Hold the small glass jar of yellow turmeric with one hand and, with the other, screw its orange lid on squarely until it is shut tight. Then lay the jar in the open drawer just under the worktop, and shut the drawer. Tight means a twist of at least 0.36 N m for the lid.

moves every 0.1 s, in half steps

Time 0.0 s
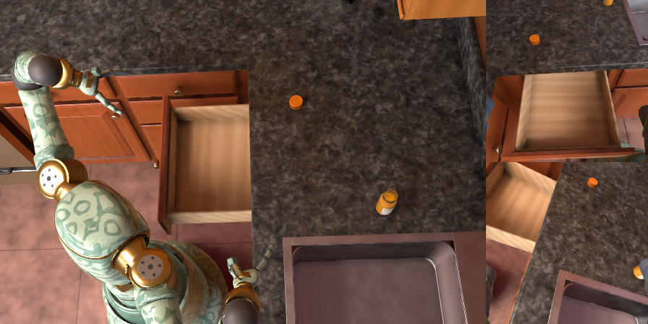C568 R486786309508560579588458523083t500451596i500549597e452805243 L415773401580560502494510401083t500550596i500451597e348794427

R498498498 L498498498
R500500500
R508502505502502504500
R521504512505506510500e523506508
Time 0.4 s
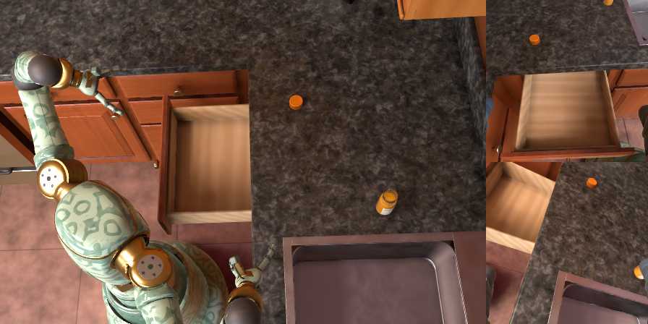C568 R488787310508560580589460521083t500450596i500549597e453805244 L415773401580560501494510401083t500550596i500451597e348794427

R538508521507508515500e539512515 L498500500
R553512532510512519500e548512520
R564520545510516525500e559514529
R575528560511518531500e567518539
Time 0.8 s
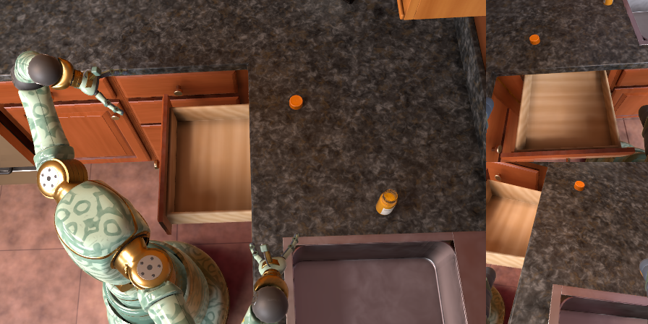C568 R501791319506555583596475509083t500450596i500549597e463808248 L415773402580560501494510401083t500550596i500451597e348794427

R581538578509520535500e574518550
R580548596505522538500e579514564
R576556614501522540500
R567566629497522538500
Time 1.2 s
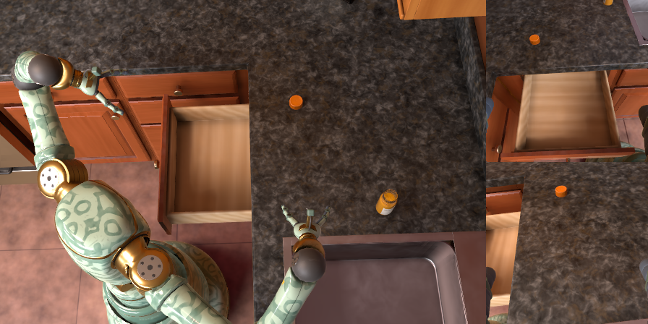C568 R519802342503554584600505493083t500450596i500549597e480811262 L415773402580560502494510401083t500550596i500451597e348794427

R552574642493524533500e568508601 Le500500500
R536578650488524527500e559500606
R521578653486524519500e550496618
R504580652483522513500e536496621
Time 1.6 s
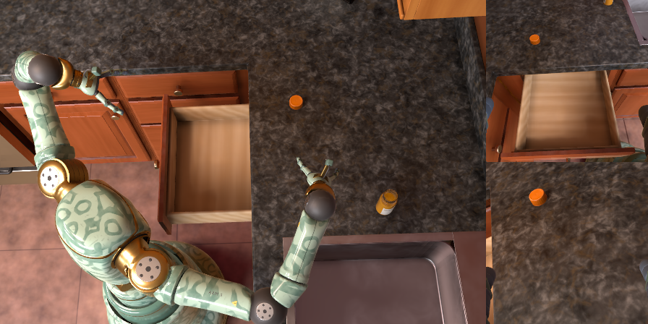C568 R527821376507563577594522474083t500450596i500549597e494812286 L415773402580560502494510401083t500550596i500451597e348794427

R490574643484520505500e524492622
R479566634486518497500e510488616
R470556623489514493500e499488614
R467546609493512489500e491490607
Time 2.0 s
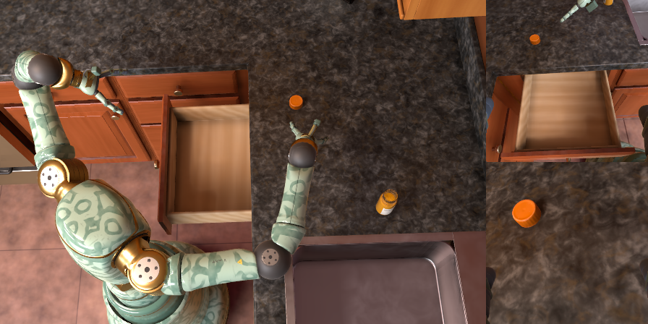C568 R523835405517570569590517461083t500450596i500549597e496810312 L415773402580560501494510401083t500550596i500451597e348794427

R464538595495508484500e484490598
R465528581497504482500e479490586
R467518565499502484500e478486570
R470512551501502486500e477492556
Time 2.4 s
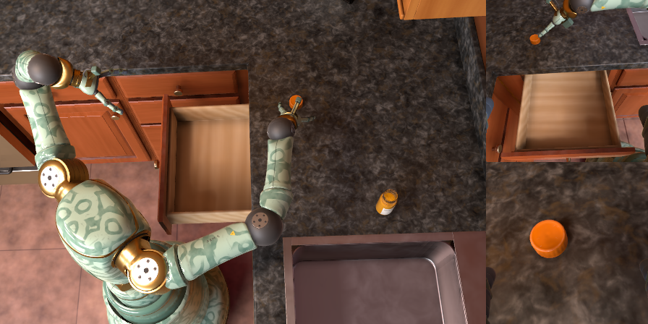C568 R516841422528569567590504457083t500450596i500549597e492807330 L415773402580560501494510401083t500550596i500451597e348794427

R477506538501500488500e482496544
R484504525501500492500e487498531
R491500511502500496500
R496500500 L500498496
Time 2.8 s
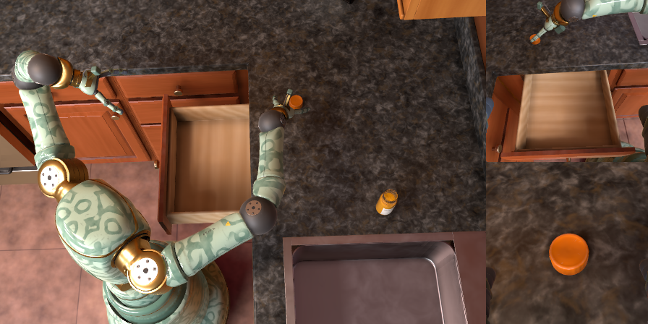C568 R513842428532566568590500457083t500450596i500549597e489806336 L415773402580560501494510401083t500550596i500451597e348794427

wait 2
R500498496
hold
R500500498t500505500i500492500
R502504504t500512500i500488500
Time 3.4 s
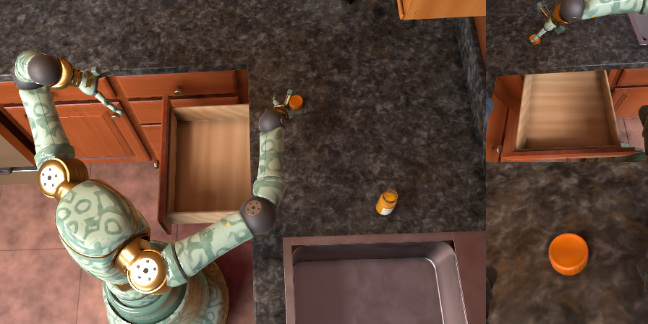C568 R513842428532567568590500457081t500453597i500545597e489806336 L415773402580560501494510401083t500550596i500451597e348794427

R503510508t500512500i500489500
R505512510t500510499i500490499
R505512512t500507500i500496500
R507512511t500505500i500496500
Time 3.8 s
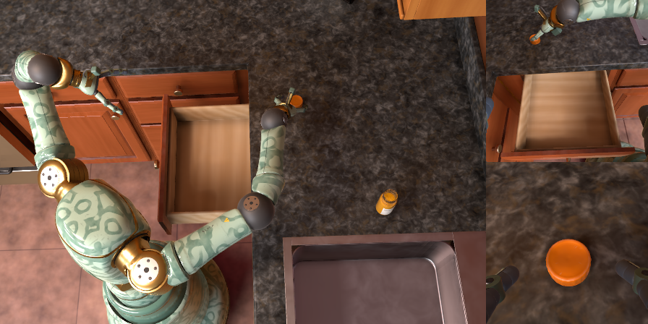C568 R515845431532567567590500457057t500466596i500534597e488808339 L415773402580560501494510401083t500550596i500451597e348794427

R505512512t500501501i500489500
R505514510t500493500i500499500
R505512510t500500499i500499500
R505508508t500506499i500492499
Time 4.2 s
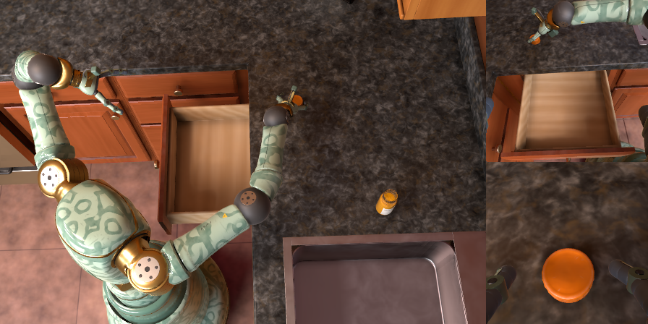C568 R516848434532567568590500457055t500465597i500530597e486811344 L415773402580560501494510401083t500550596i500451597e348794427

R502508504t500524497i500469491
Rt500502500i500502500
hold
hold
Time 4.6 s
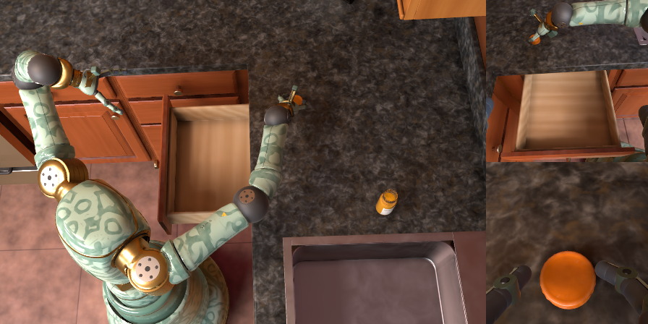C568 R517849435532567568590500457044t500471596i500526597e485813345 L415773402580560501494510401083t500550596i500451597e348794427

hold
hold
hold
R498496494
hold
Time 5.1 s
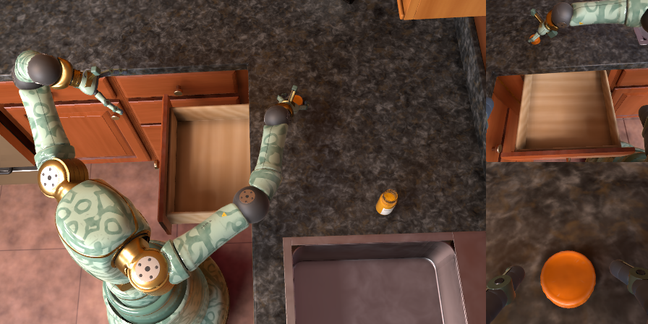C568 R516849434532567568590500457051t500469596i500531597e485812345 L415773402580560501494510401083t500550596i500451597e348794427

hold
hold
R498506494
R498516494
R500520496
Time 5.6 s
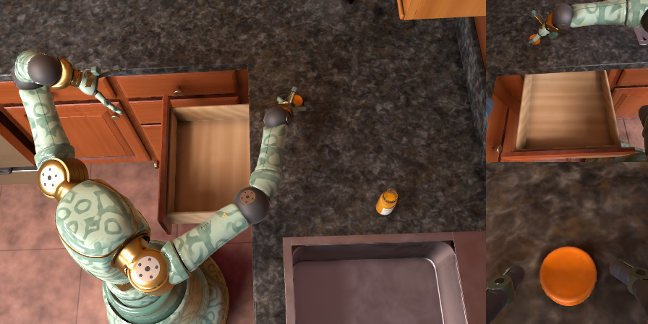C568 R516851434532567568590500457051t500469596i500531597e485813344 L415773402580560501494510401083t500550596i500451597e348794427

R500518496
R498510496
R498502496
hold
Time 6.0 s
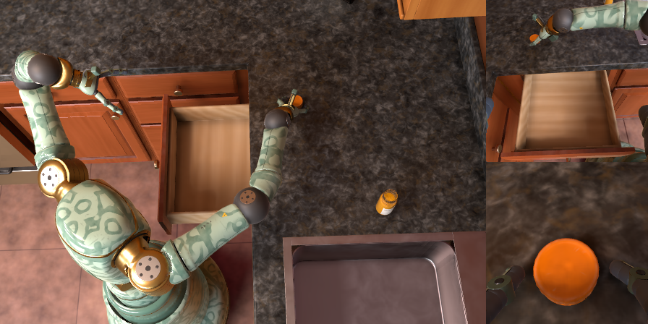C568 R516854434532567568590500457051t500469596i500531597e485815345 L415773402580560501494510401083t500550596i500451597e348794427

Rt500504500i500496500
hold
Ri500495500
Rt500503500i500495500
Rt500505500i500495500
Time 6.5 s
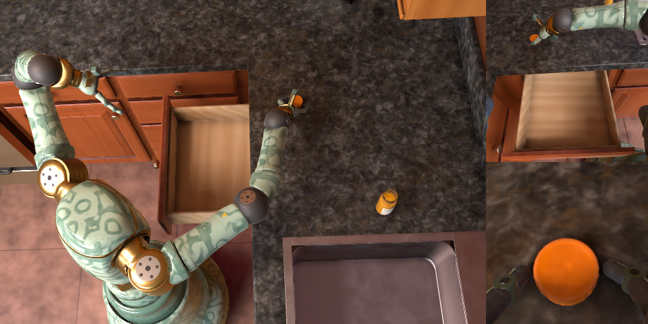C568 R516854434532567568590500457043t500473596i500526597e485815345 L415773402580560501494510401083t500550596i500451597e348794427

Ri500495500
Rt500505500i500495500
Rt500501500i500498500
Rt500518495i500474491
Rt500532484i500457471
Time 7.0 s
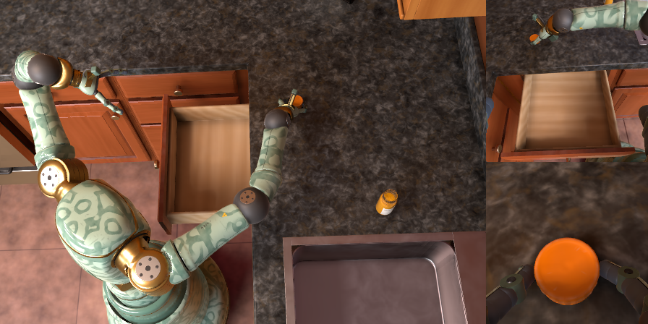C568 R516854434532567568590500457035t500477596i500522597e485815345 L415773402580560501494510401083t500550596i500451597e348794427

Rt500539472i500454454
hold
Rt500538471i500455453
Rt500538472
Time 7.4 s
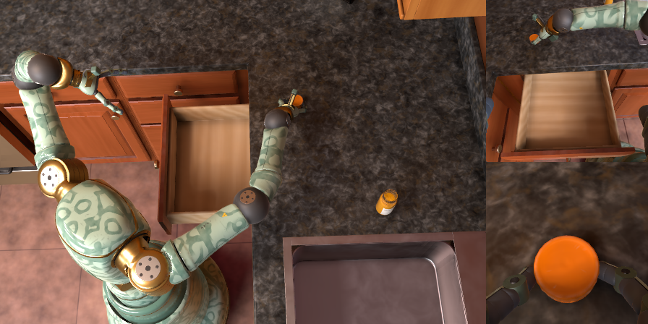C568 R516854434532567568590500457031t500479596i500521596e485815345 L415773402580560501494510401083t500550596i500451597e348794427

Ri500455454
R500496494 L502500498t500496500i500506500
R508484481502506500500 L517510509499498508500t500488500i500512500
R519468468502514500500 L534524521497496516500t500488500i500512500
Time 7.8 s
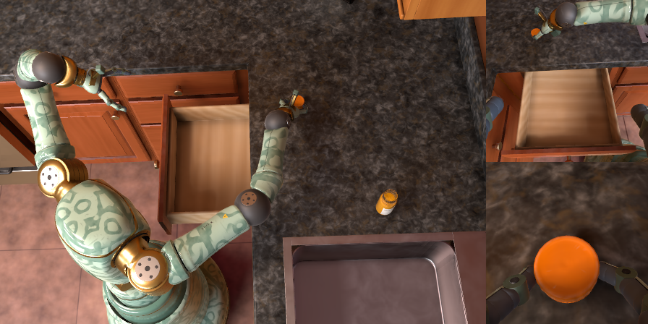C568 R518851432534566567589500454031t500479596i500521596e486814343 L417775404577564502495509401072t500542597i500459597e350794427

R532454453500522500500 L553536534498494524500t500490500i500511500
R541446440500526500500 L564544545497494532500t500493500i500511500
R546448430500530500500 L570548548497492534500t500494500i500504500
R550452426500534500500 L572552548497492534500t500495500i500504500
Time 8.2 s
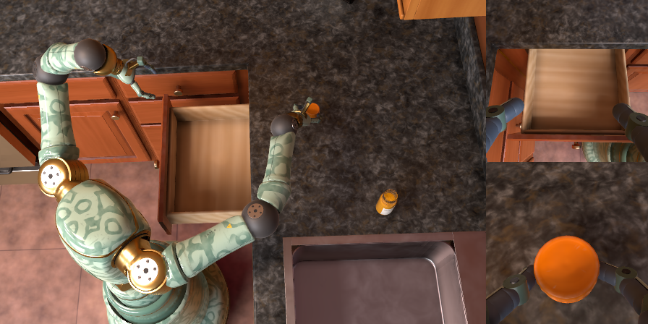C568 R528841419547566558577500437031t500479596i500521596e490806334 L432786414560580503498505400053t500533597i500469597e361794430

R552460423500534500500 L572552548495492535500t500496500i500500499
R552468423500534500500 L570552550495492535500t500494500i500519497
R554472423500536500500e507480467 L564552551497492536500t500501500i500502500e574492492
R554472423500536500500 L554554550497492536500t500499500i500505500e567490488
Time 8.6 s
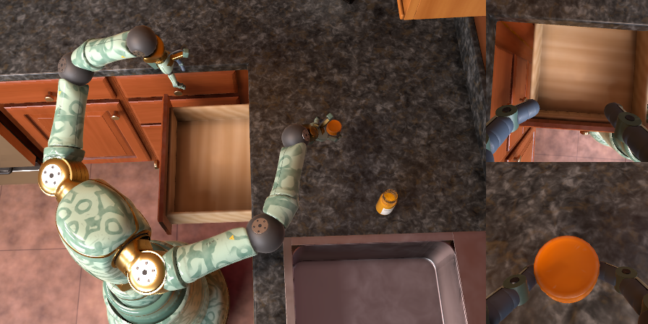C568 R540834402561566543557500418031t500479596i500521596e493801324 L446798426535594503503502400041t500529597i500477596e377793430

R552472423500534500500 L534560549497492534500i500493501e551496490
R554472423498534500500 L512568547497492532500e534500493
R554472423498536500500 L488570545497492532500i500496500e518506499
R552472425500536500500 L471568540496494528500e500506502
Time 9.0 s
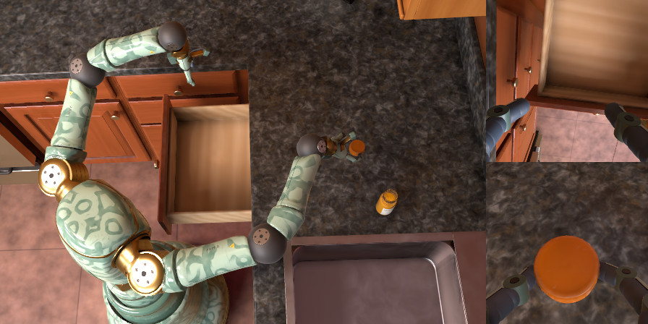C568 R553828385570567525533500406031t500479596i500521596e494798318 L448814437509600501509500400046t500528597i500472597e385793428

R552474425500534498500 L468554529498496522500e494504502
R552478425500534498500 L475534518499496514500
R552484427500536500500 L487516507498498506500
R550490430500534500500
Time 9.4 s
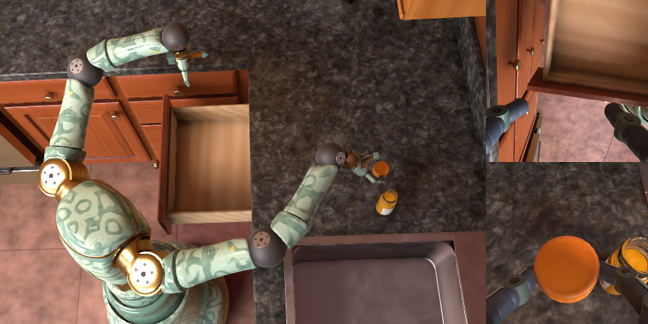C568 R566824369575566505507500400031t500479596i500521596e494797316 L443821440500600500511500401046t500528597i500472597e383794429

R547498434500532500500
R541502438500530500500
R530502453500524498500
R518502470500516498500
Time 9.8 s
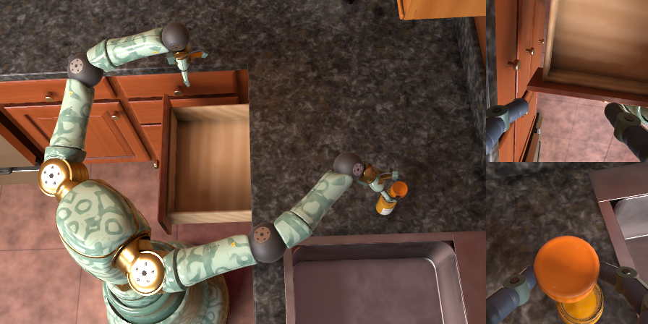C568 R574825357575566490487500401031t500479596i500521596e494800319 L444820440500600500511500401046t500528597i500472597e383794429

R507500485500508500500
hold
hold
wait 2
R494498498 L496498498
